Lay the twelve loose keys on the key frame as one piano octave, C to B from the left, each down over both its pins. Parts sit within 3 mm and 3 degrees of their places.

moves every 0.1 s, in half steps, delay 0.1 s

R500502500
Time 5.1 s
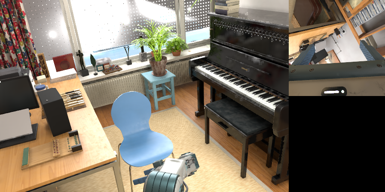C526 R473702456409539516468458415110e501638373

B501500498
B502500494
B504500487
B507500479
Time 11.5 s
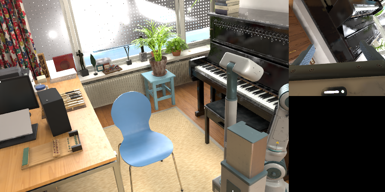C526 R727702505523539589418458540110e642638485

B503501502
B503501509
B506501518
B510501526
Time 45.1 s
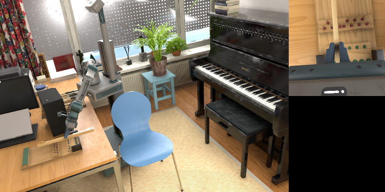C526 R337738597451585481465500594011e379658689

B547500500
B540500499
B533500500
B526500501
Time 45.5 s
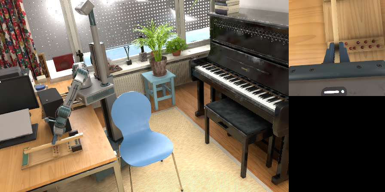C526 R322738583451585481464500593011e363658676

B518500500
B510500500
hold
hold
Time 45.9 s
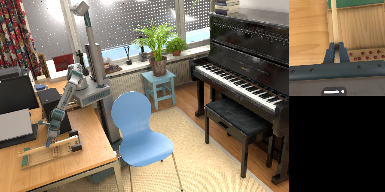C526 R315738578451585481464500593011e357658671

hold
hold
R501510503
R503518503500498500500
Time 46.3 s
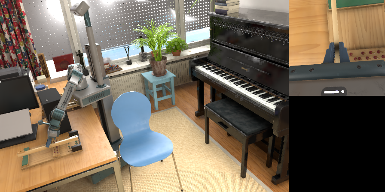C526 R316738578451585481464500593011e357658671

R503522503
R501520503
R501512503
hold
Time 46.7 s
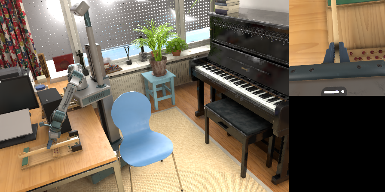C526 R316742579451585481463500593011e358660671

R500502500
hold
hold
hold
R499502502
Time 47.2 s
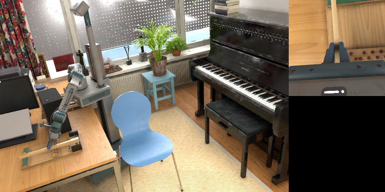C526 R316743579451585481463500593011e358660671

R500508500
R500512500501498498500
R500514500
R498512499
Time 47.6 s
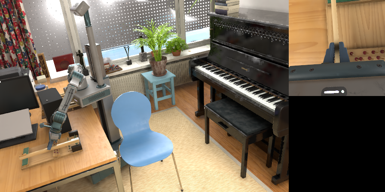C526 R316744579452586481463500593011e358660670

R500512500
R499514502
R499514502
R500512500
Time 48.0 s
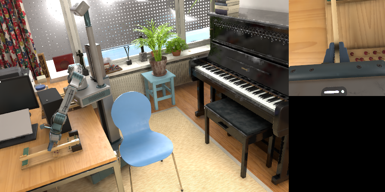C526 R316747579452586481463500593011e357662670

R500512500
R500512500
R500512500
R500514500
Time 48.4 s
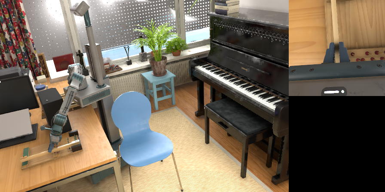C526 R316749579452586481463500593011e357664670

R500514500
R500512500
R500508500
R500506500
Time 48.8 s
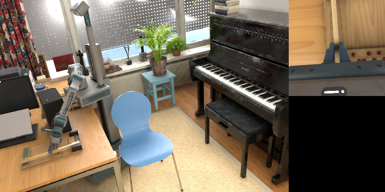C526 R316751579452586481463500593011e357665669

hold
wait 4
R502502501
hold
hold
